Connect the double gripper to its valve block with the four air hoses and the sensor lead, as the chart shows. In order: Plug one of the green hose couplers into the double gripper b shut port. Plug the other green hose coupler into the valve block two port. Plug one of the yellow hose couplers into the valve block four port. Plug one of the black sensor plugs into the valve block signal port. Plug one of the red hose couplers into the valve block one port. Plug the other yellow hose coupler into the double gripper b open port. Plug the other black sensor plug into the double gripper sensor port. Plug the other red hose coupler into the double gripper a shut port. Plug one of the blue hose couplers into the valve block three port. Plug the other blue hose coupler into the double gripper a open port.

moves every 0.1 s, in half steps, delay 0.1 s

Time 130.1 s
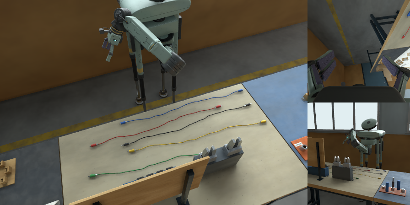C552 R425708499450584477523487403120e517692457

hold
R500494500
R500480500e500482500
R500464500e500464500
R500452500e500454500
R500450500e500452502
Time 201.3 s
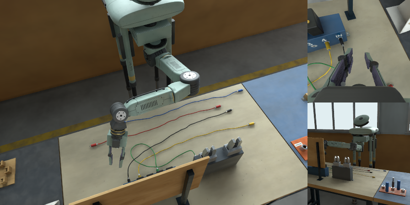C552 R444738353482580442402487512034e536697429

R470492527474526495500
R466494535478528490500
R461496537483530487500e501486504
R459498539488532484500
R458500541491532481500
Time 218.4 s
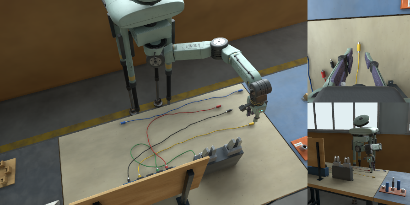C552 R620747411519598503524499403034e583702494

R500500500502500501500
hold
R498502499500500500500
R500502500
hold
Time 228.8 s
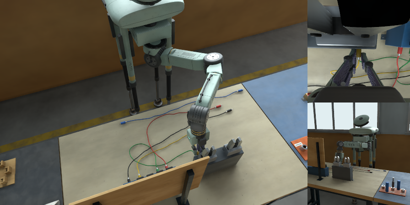C552 R540741363506598481405500468015e568696458

hold
hold
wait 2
R499492504
R497484510500500500512e500486508
R495474517e501480513
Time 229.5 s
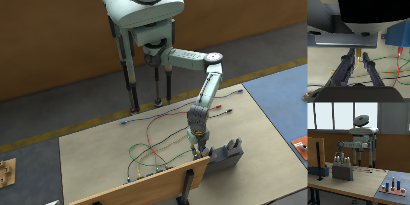C552 R540740363506598482405500468022e568695458

R496466522498498499500e505478520
R501464529494494498500
R508472533490490497500
R516484533485484496500
R524494533479480494500
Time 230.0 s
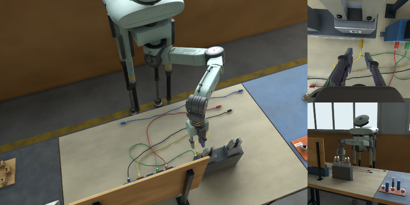C552 R541733370509597476407500463034e572690468

R528502534475478493500
R530506535472476495500e528498576
R531508533472476497500
R535508534470476496500
R533508533470478496500
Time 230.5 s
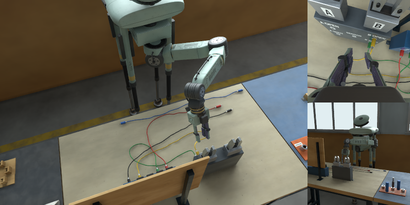C552 R548734379520588457416493446034e579691487

R532508535469478498500
R534508536473476501500
R537508539474474504500e511520567
R540506544480472507500e508516566
R543504549485472511500e505518561
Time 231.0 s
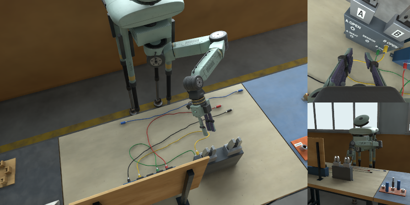C552 R557736389532575442430477432034e582696505

R546504551488468513500e503518559
R549504556492466514500
R549504558492466514500
R549504558492466514500
R548506554496466515500e494510546
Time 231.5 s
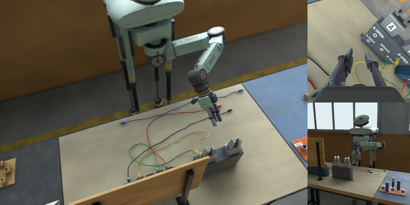C552 R570736403539573445456462419034e583702520

R543508549500468516500e493502535
R538510545506472518500e493498525
R534512542511474521500
R532514537515474522500
R530518537519474523500
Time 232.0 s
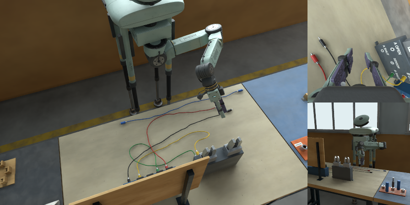C552 R580739415539582458486460409034e581702527

R528518536521476522500
R528516534521476522500
R528516536522474520500
R528516536522474518500e499482487
R528516536523474516500
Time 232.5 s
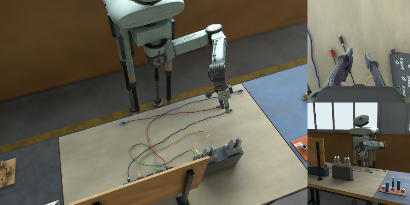C552 R587743425529594482513477404034e582700524

R528514536523472516500
R525514531519476513500
R522512526518480511500
R515508521513486507500
R509504513507490504500
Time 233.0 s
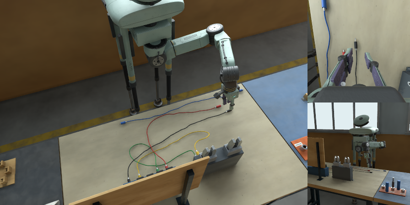C552 R594747433518598504535497406034e582699520

R505502505504494501500
hold
hold
hold
hold
hold
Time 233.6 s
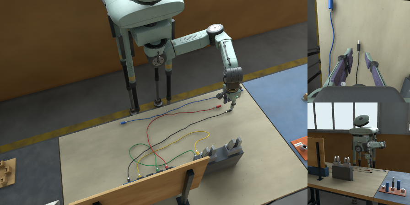C552 R595747434517598507538500408034e582698519

hold
R500508500
R502518501
R502536501
R502546501502502501500e504516501
R502552501e504518501
R502552501e504522501
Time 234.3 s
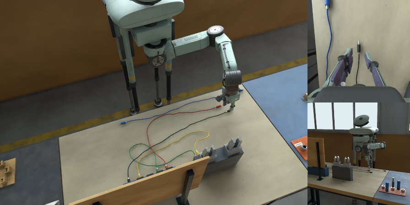C552 R595755434517598507538501407034e583702519

R500546500e503524503
R500534500e502514501
R500522500e501510502
R500512500
R500506500
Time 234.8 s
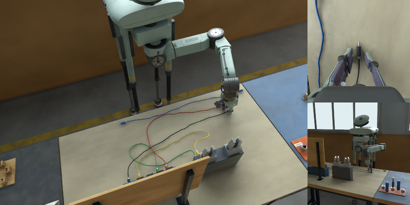C552 R595764434517598507537501407034e583706520

R500504500500500500466
hold
hold
hold
hold
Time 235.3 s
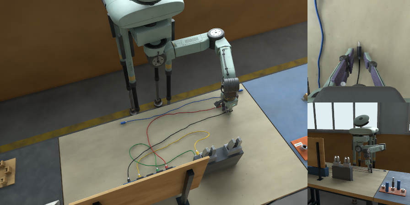C552 R595764434516598508537501407021e583706520

hold
hold
hold
hold
hold
